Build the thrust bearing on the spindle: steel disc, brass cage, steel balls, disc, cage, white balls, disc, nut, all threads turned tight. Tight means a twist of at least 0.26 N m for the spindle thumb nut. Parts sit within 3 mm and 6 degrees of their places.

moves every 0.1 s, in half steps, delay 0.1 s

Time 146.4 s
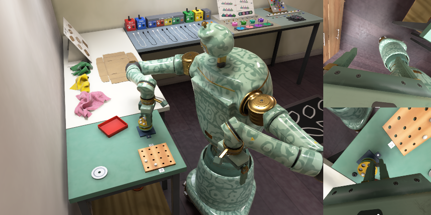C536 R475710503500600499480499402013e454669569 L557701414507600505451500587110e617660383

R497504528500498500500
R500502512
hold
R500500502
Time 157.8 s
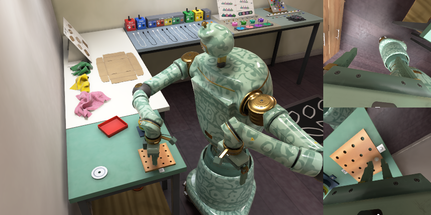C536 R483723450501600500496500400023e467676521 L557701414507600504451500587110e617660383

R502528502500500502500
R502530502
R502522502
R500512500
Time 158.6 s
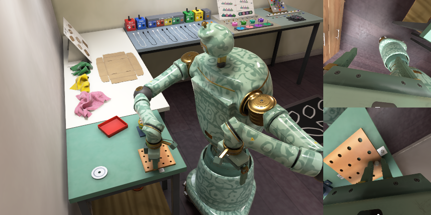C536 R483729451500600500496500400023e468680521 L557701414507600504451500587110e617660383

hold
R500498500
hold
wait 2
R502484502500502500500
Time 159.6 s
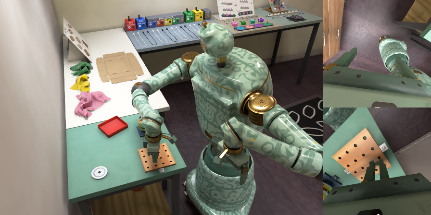C536 R483721454500600500492500400013e466675523 L557701414507600505451500587110e617660383

R491430582500524500500
R487456599500528498500e461462588
R486478609502528498500e467478600
R485492613502528498500
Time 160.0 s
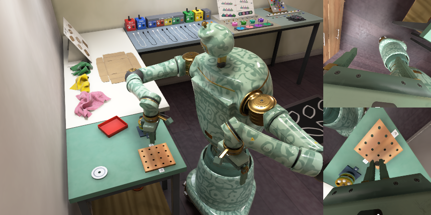C536 R480709471500600499475499403013e458664537 L557701414507600505451500587110e617660383

R485496615502528500500
R487500615502528498500
R485500615500526498500
R485502611500524498500
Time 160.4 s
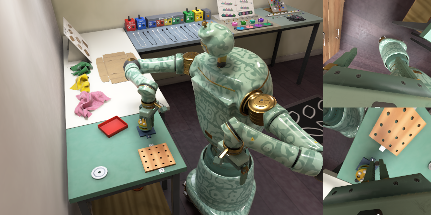C536 R477708494500600499456499410013e454661560 L557701414507600505451500587110e617660383

R486502609502520500500
R489506593502512498500e521508595
R492510576502506498500
R495512550
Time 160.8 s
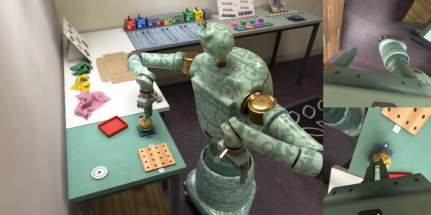C536 R474709515500600499446499416013e456661583 L557701414507600505450500587110e617660383

R497512528
R500508512
hold
hold
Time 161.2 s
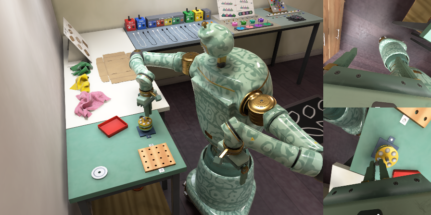C536 R473711520500600500446500416013e459663591 L557701414507600504451500587110e617660383

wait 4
R496506497
R494514497
R494520497
R496520497
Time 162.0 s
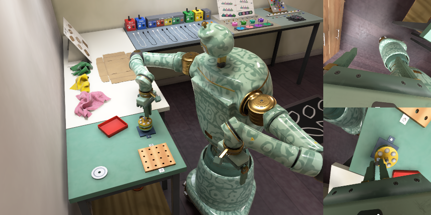C536 R473712520500600500445500416013e459664591 L557701414507600504451500587110e617660383

R498514498
R500506498500500502504
R500502500
hold
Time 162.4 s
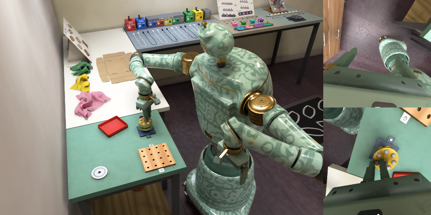C536 R472715519500600500445500416017e459666590 L557701414507600504451500587110e617660383

hold
hold
hold
hold
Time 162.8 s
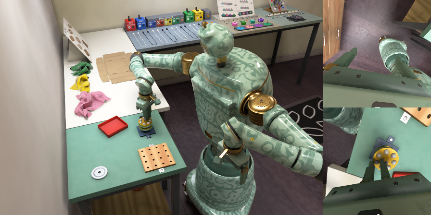C536 R472716519499600500445500416017e459666590 L557701414507600504451500587110e617660383

R502482500
R502462500498504498500
R497436493497516495500
R491420484495526493500
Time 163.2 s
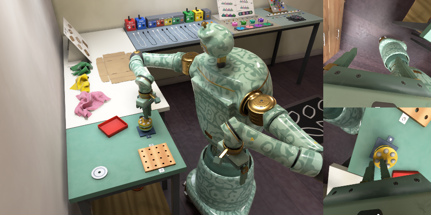C536 R472712519500600500445500417017e459663591 L557701414507600504451500587110e617660383

R475428461493532493500
R462452440493536493540
R454476428493538493540
R454490428491538492540
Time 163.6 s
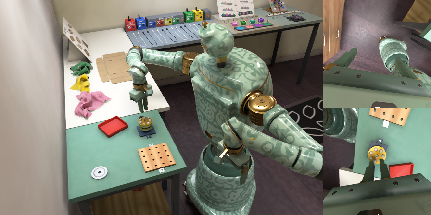C536 R467698512504600495428500431029e457655586 L557701414507600504451500587110e617660383

R456498431491538494529
R456500433489538496500
R458500433489538496500
R457500435489538496500
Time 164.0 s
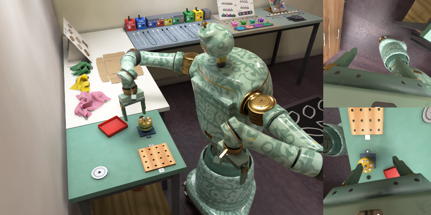C536 R458697497507599488412501453086e455655576 L557701414507600504451500587110e617660383

R457500437490536498500
R457502437488538500500
R457502435488538500500
R455504435488538500500
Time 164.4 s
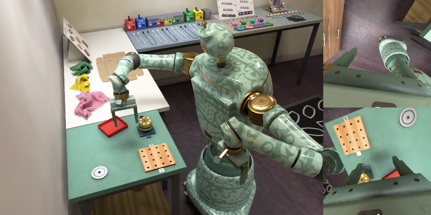C536 R448697482505597477402501482086e454656564 L557701414507600504451500587110e617660383

R453510434488538500500
R453516436487538502500
R455526437489538502500
R455538437489538504500
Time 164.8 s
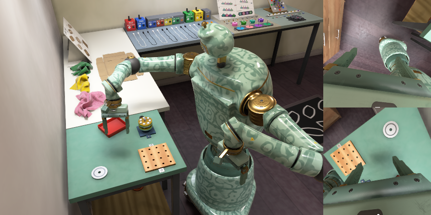C536 R440699470499596470400501505086e454657557 L557701414507600504451500587110e617660383

R453550436489538504500
R453558436487538506500
R451566434489534506500
R451566434491530504500
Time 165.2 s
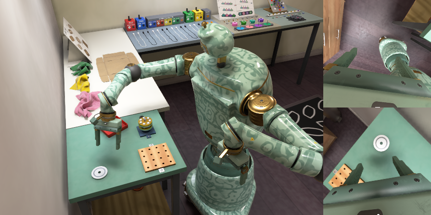C536 R430708457489593465405501532086e455663546 L557701414507600504451500587110e617660383

R456560439495518503500
R464550451497506504500
R476536465
R486522479
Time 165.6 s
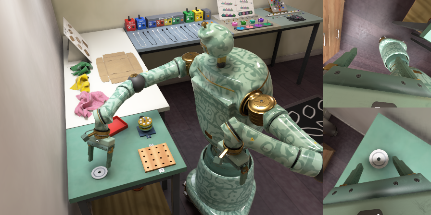C536 R420721443483592464411501545086e462670527 L557701414507600504451500587110e617660383

R494510491
R498504498
hold
hold
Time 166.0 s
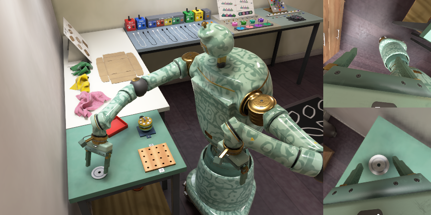C536 R419723441483591463410501545086e464670525 L557701414507600504451500587110e617660383

hold
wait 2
R501510504
R503522507500502500500
R503532507
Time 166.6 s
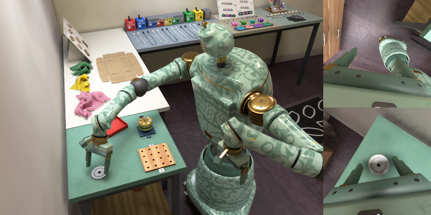C536 R419725442482591463411501545086e463671525 L557701414507600504451500587110e617660383

R502534502
R502526500
R502514500500500502500
hold
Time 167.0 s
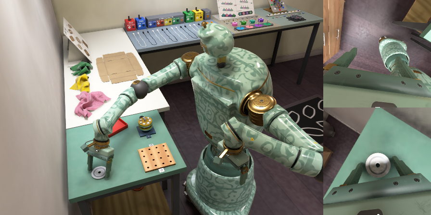C536 R420731442482591464411500545086e464674526 L557701414507600504451500587110e617660383

hold
hold
R500498500500500500479
hold
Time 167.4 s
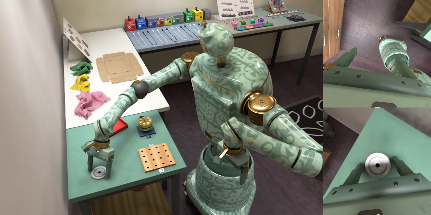C536 R420731442481591463411500545085e464675526 L557701414507600504451500587110e617660383

hold
hold
hold
R502498500500500500494
hold
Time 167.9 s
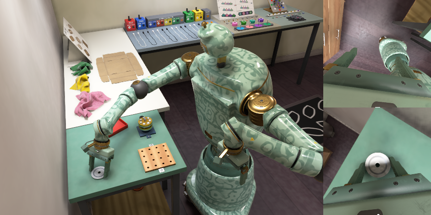C536 R420731442481591464411500546070e464675526 L557701414507600504451500587110e617660383

hold
R502484502
R505464507500498500500
R515438519500488500500
R525418531500480500500
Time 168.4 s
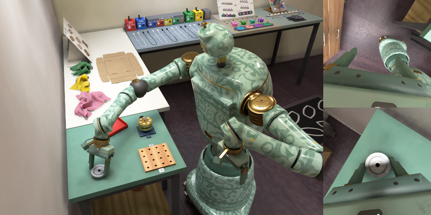C536 R420727443482591463410500544070e463673527 L556701414508600505451500587110e617660383

R532408545500472500500
R539410552500466498500e473462570
R549428564500462498500e475470577
R556446571500462498500e480482584
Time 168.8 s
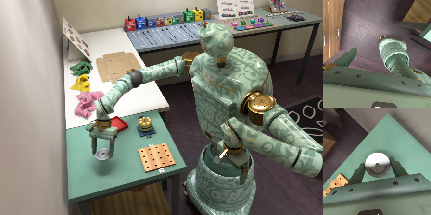C536 R428708454491591460402500521070e456665545 L557701414507600505451500587110e617660383

R559468578500460498500e487496591
R560486582500460498500
R563496585500460498500
R565498587500462500500
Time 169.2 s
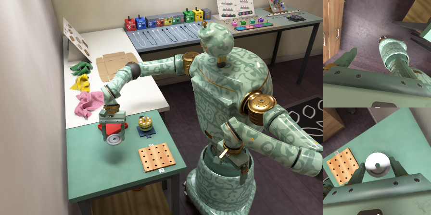C536 R441704471502591459400500494070e454666563 L557701414507600505451500587110e617660383

R567500590502462500500
R566498592502462498500
R566498594500466498500
R565500589500472498500
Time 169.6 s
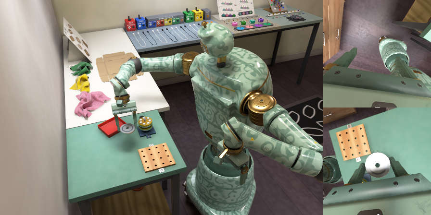C536 R452704487511591461404499471070e455667577 L557701414507600505451500587110e617660383

R555500577500484498500
R543502563
R531502542500498498500
R520504526
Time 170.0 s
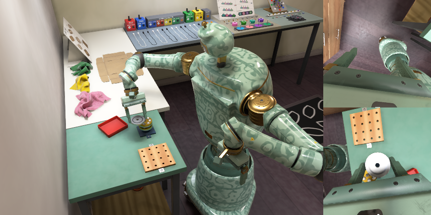C536 R462704502515591462408500462070e460667593 L557701414507600505451500587110e617660383

R508502512
hold
hold
hold
R502498500
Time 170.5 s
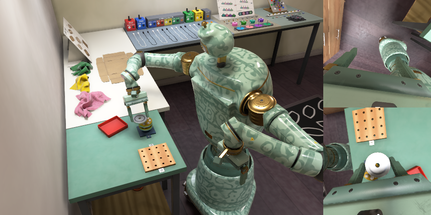C536 R464705504516591462408500461070e462667596 L557701414507600504451500587110e617660383

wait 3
R508500512
R514502523
R520502532
R522504535
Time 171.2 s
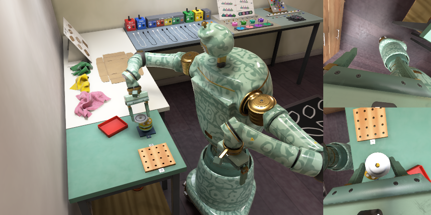C536 R465705506516591462408500461070e463667598 L556701414507600504451500587110e617660383

R519510530
R514514521
R508516512
R505518507
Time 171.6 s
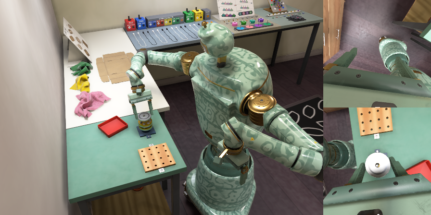C536 R469708512516591462408500461070e467667605 L557701414507600504451500587110e617660383

R501520504
R502518502
R502512500
R502506500
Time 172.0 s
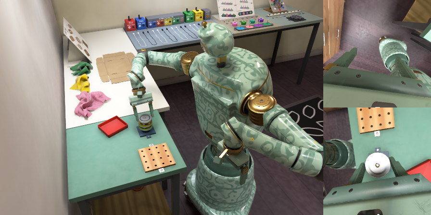C536 R470712513516591462408500461070e467669606 L557701414507600504451500587110e617660383

R502502500
hold
hold
R500500500500500500510
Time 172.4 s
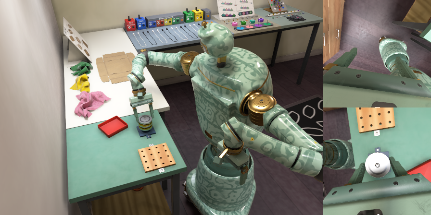C536 R470713513516591462408500461070e467669606 L557701414507600504451500587110e617660383

hold
hold
hold
R502498502
hold
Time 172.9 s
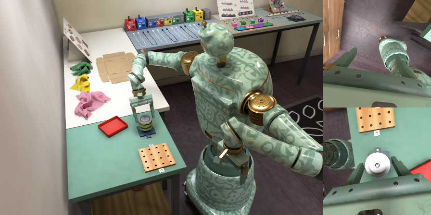C536 R470713513516591462408500461080e467669606 L557701414507600504451500587110e617660383

hold
hold
R500486500502498500500
R499474504502496500500
R496472522507488503500
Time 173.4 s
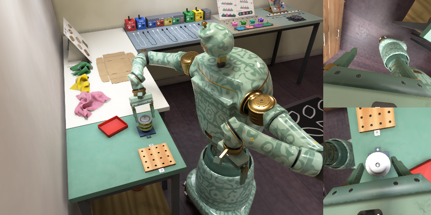C536 R470712513516591463408500461080e467669605 L557701414507600504451500587110e617660383

R492482541513480507500
R488490553517474509500
R486500554518470512460
R486508552520470512500
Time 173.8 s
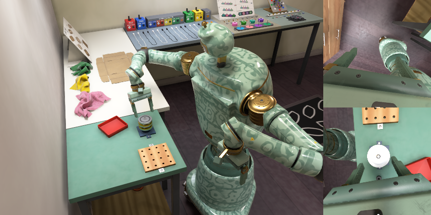C536 R468708520516595472414500450080e468666607 L557701414507600504451500587110e617660383

R487516548520470514500
R488524544517470515500
R488530541517470515500
R489536537515470515500
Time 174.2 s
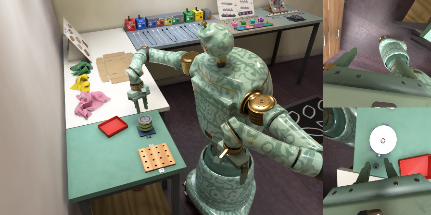C536 R465711530511599488427500432040e469665608 L557701414507600504451500587110e617660383

R489542535514472515500
R490542531510480512500
R491540527506486509500
R495530517503492505500
